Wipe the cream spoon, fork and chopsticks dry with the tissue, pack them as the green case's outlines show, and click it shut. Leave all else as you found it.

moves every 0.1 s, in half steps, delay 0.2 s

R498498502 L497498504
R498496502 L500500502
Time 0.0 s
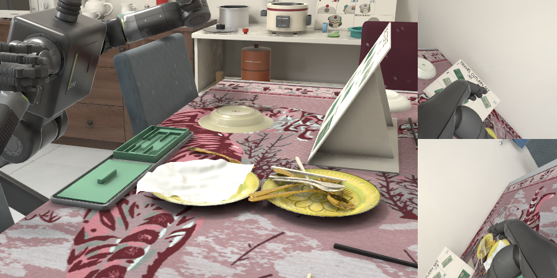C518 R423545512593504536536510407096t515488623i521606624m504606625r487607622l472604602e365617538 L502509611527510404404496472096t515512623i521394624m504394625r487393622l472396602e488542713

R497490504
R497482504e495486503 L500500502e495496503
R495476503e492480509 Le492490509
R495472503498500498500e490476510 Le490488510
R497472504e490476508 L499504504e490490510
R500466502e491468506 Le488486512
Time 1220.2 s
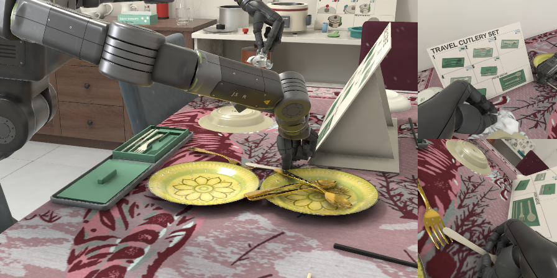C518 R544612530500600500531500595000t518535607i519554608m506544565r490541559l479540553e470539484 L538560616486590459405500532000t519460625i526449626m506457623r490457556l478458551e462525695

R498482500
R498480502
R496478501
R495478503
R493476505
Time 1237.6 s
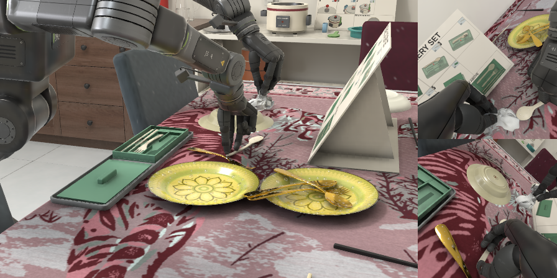C518 R514606557497600491536509593023t515528624i524565626m506566625r490541566l478539560e469522480 L535580589500600499417500556000t519460625i526449626m506457623r490457556l478458551e478517671

hold
hold
L481522468
L464546439
L458558427e521528449
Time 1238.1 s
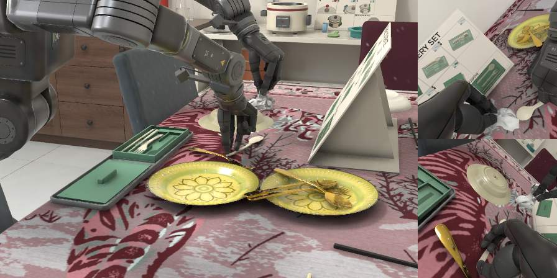C518 R514606557496600491536509593023t515528624i524565626m506566625r490541566l478539560e469522480 L534581587500600499417500556000t519460625i526449626m506457623r490457556l478458551e478518670

L465558437e517528452
L475560457
L487558481
L493550495
L496540499
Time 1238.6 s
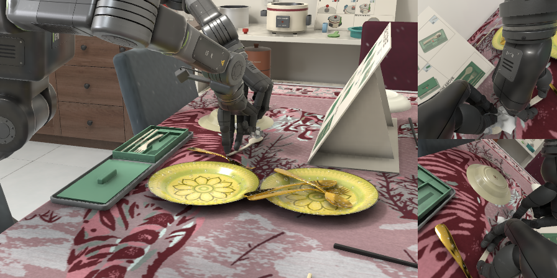C518 R514606556496600491536509593023t515528624i524565626m506566625r490541566l478539560e469522480 L527597573500600499417500556000t519460625i526449626m506457623r490457556l478458551e482527660

L498530502
L500524502
L503516507
L506508513
L512502523
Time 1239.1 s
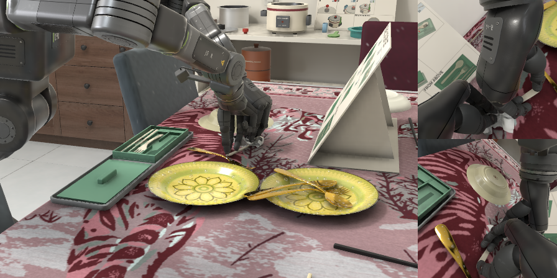C518 R514606557497600491536509593023t515528624i524565626m506565625r490541566l478539560e469522480 L527606573500600499417500556000t519460625i526449626m506457623r490457556l478458551e482532659

L517498527e498490514
L519498530
Rm501501501 L517498529t497486495i496509497m500502499
Rm501502501 L509502518t498484495
L501502506t498482493i496510496m499503498
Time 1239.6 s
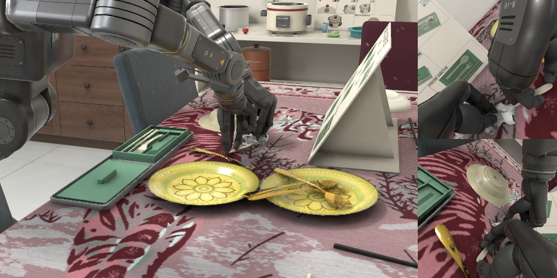C518 R514605557497600492536509593022t515528624i524565626m506565625r490541566l478539560e469522480 L531605579500600499417500556000t519460625i526449626m506457623r490457556l478458551e481531662

L491504492t498481493i496511496m499504498
L483504481t498479491i495512495m499505497
Rm500503501 L479506472t498479492
L478504474
L483504481t498479492
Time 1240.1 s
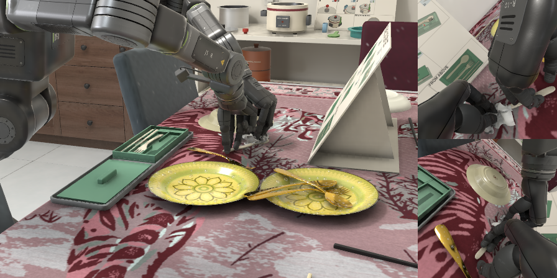C518 R514606557497600491536509593022t515528624i524566626m507565625r490541566l478539560e469522480 L530606577500600499417500556000t519460625i525449626m507457623r490457556l478458551e481532661

L491502492
Ri499500499 L504498511
L512498523
L519498530
L519498530500500498500e498492512
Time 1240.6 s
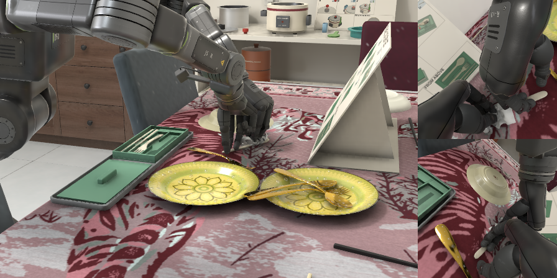C518 R514606556497600492536509593024t515528624i523566625m507567625r490541566l478539560e469522480 L529606576500600499417500556000t519460625i524448626m507456623r490457556l478458551e481532661

L511500528495500493500
L504500525492500486500
Ri501500500m500499500 L491502519485500479500
L482502511482498474500
Ri501500501 L476500500486498477500
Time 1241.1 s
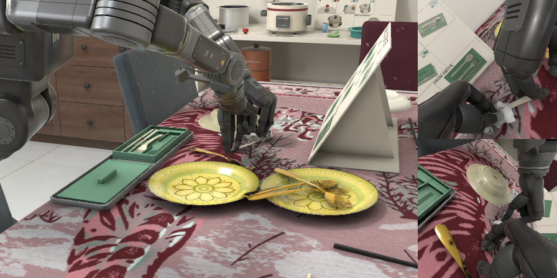C518 R514606556497600492536509593024t515528624i523566625m507567626r490541566l478539560e469522480 L532606582509599493418511556000t519460625i524448626m507456623r490457556l478458551e478534668

L474500485490500486500
L480498474498500498500
L485498469503500505500t497484494i497511496m499503499e515490472
L492498478505500505500t497489496i498509497m499501500e514486476
hold
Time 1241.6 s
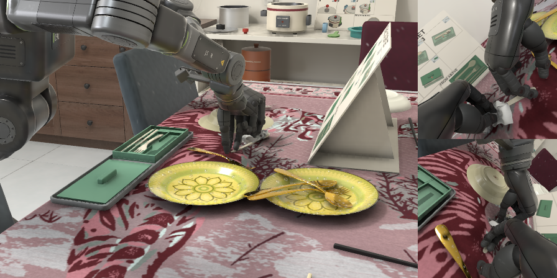C518 R514606557496600491536509593023t515528624i524566626m507566626r490541566l478539560e469522480 L527606578517598488419521555000t519460625i524448626m507456623r490457556l478458551e476541670

Li498508497
hold
hold
hold
L499498508496500497500
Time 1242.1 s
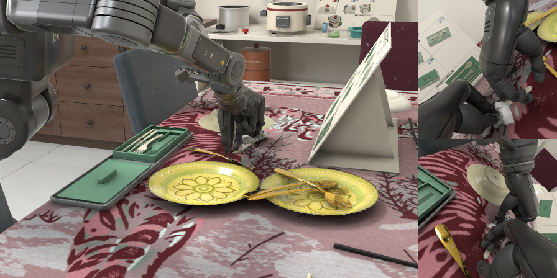C518 R514606557496600491536509593023t515528624i524566626m507566626r490541566l478539560e469522480 L527606577516598489419520555000t519461626i525450626m506458623r490457556l478458551e477540669

L501498516495500495500
L506498523495500493500
L512498524
L515498519502500502500
L512498510503500505500
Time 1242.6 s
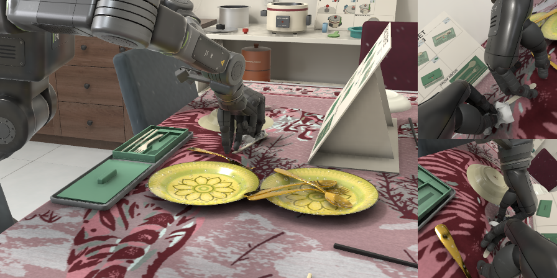C518 R514606557497600491536509593023t515528624i524566626m507566626r490541566l478539560e469522480 L528606581519597486419524554000t519461626i525450626m506458623r490457556l478458551e475542673

L497498495500500500500
L482498485497500495500
L480498476500500500500
L487500471507500507500
L497500471513500519500e529462450
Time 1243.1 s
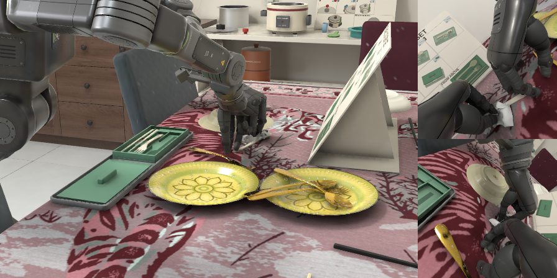C518 R514606557496600491536509593023t515528624i524566626m507566626r490541566l478539560e469522480 L528606580519597486419523554000t519461626i525450626m506458623r490457556l478458551e475542672

L506500477518500526500e533446441
L510498479519500530500e532446435
L513498484521500530500
L519500495521500530500
L521500506518500526500t497487496
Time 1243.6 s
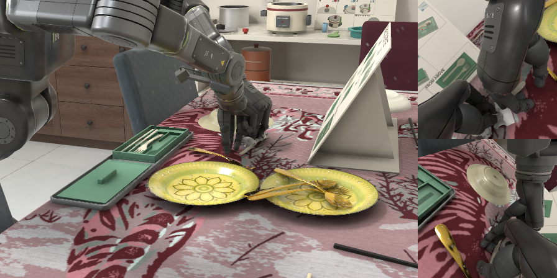C518 R513606557496600491536509593023t515528624i524566626m507566626r490541566l478539560e469522480 L528606574497600502417496556000t519461625i525450625m506458623r490457556l478458551e483531657

L522500516511500518500
L520498524t497485495i497508497m500501499
L515496529499500496500t497488496i497506498m500499500
L507496528494500491500t497486495i497507497m500501500
L499498508498500498500t497484495i496508497
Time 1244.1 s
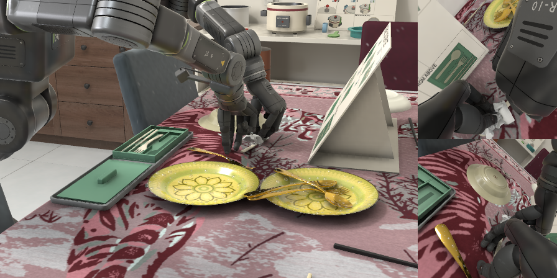C518 R514606556496600491536509593023t515528624i524566626m507566626r490541566l478539560e469522480 L534606578484598510419481555000t519461625i525450626m506457623r490457556l478458551e484529652

L493500484505500507500t497487496i497508497m500501500e505496472
L485502471t498485495i496509497m500502499e506494467
L480500474500500498500t498483494i496511496
L477500484496500491500t497489496i497508497m500501500
L481498493492500490500
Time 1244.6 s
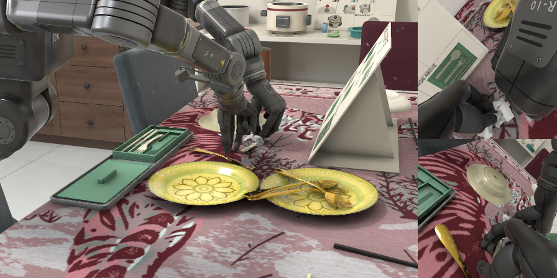C518 R514606556496600491536509593023t515528624i524566626m507566626r490541566l478539560e469522480 L532606575484598511419481555000t518460626i524449626m506457623r490457556l478458551e484528650

L499498504498500500500
L516498513506500509500
L521498520505500507500
L516496525498500500500
L509492528495500493500
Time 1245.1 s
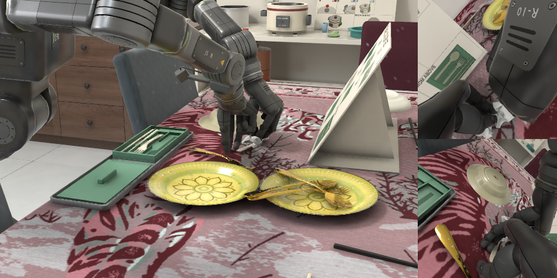C518 R514606556496600491536509593023t515528624i524566626m507566626r490541566l478539560e469522480 L532606576484598511419481555000t518461626i524450626m506458623r490457556l478458551e484528650

L504484525494500491500t498486495i498508497
L502468521493500493500t497488496i498507498e495480530
L503452519492500497500e492472531
L503430529486498498500e485470550
L506412544480498496500t497488496e475470571
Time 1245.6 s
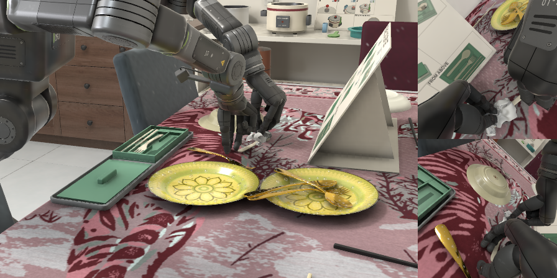C518 R514606557496600491536509593023t515528624i524566626m507566626r490541566l478539560e469522480 L535601582489599505418488556000t519461625i525449626m506457623r490457556l478458551e483525659

L509404554476500496500t497487496i497508497e470472578
L507410552478500496500
L502442533486500498500t497485495i497509497m500501499
L500478512t498484494m500502498
Lt498482493i496510496m499503498
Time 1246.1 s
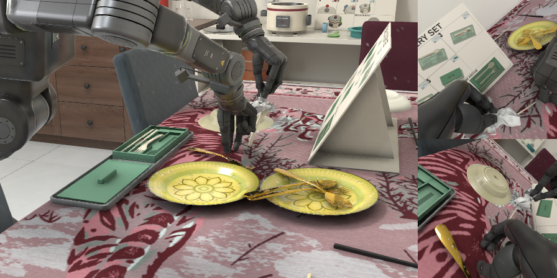C518 R513606557496600491536509593023t515528624i524566626m507566626r490541566l478539560e469522480 L537580593493599488417500556000t519460626i525449626m506457624r490457556l478458551e476518676

Lt497487496i497508498m500501500
Lt497488496
hold
Li497508497
hold
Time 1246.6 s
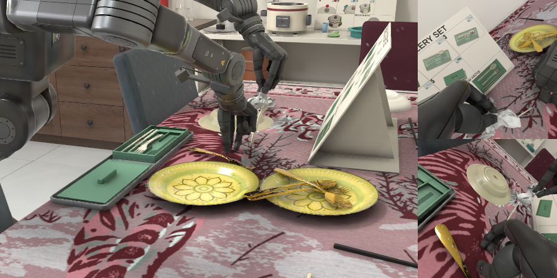C518 R514606557496600491536509593023t515528624i524566626m507566626r490541566l478539560e469522480 L537580593492599488417500556000t519460626i525449626m506457624r490457556l478458551e476518676

hold
hold
hold
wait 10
R498494500 L502508500500504500500
R498490500 L508520501500508498500
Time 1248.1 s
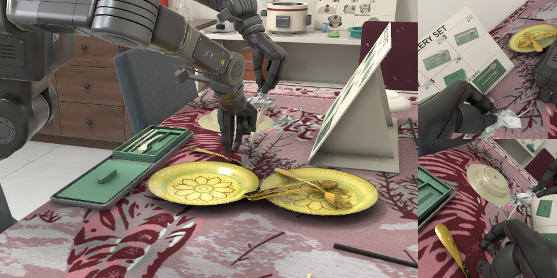C518 R514606557496600491536509593023t515528624i524566626m507566626r490541566l478539560e469522480 L537580593492599488417500556000t519460626i525449626m506457624r490457556l478458551e476518676

R500486500 L510526500502510498500
R500486502 L510526500502510498500
R498486502 L508524499502510498500
R498488500 L508524501503508496500
R498488500 L508522499501508496500
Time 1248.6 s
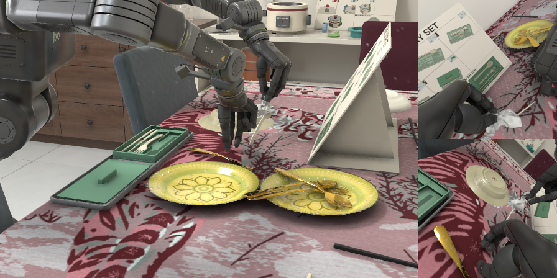C518 R514603557496600491536509593023t515528624i524566626m507566626r490541566l478539560e469521479 L539587593492599491422500563000t519460626i525449626m506457624r490457556l478458551e477523674

R498488500 L508524499500510498500
R498486498502502498500 L508524499502510498500
R498486498504504499500 L508524499502508498500
R497486495507506497500 L509524497503508496500
R497486495509506496500 L509524497501508496500
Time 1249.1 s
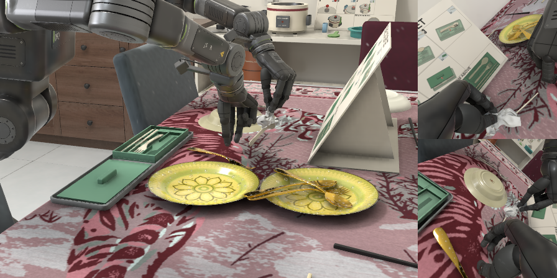C518 R514600556497600493538508592023t515528624i524566626m507566626r490541566l478539560e467520478 L542593593493600493428500569000t519460626i525449626m506457624r490457556l478458551e478528671

R499486496509508496500 L507522497500510498500e505514485
R499486496509508496500 L506520499502508498500
R499486496511508496500 L504518499502506498500
R497488495511508496500 L500516500
R497488495509508494500 L500512500
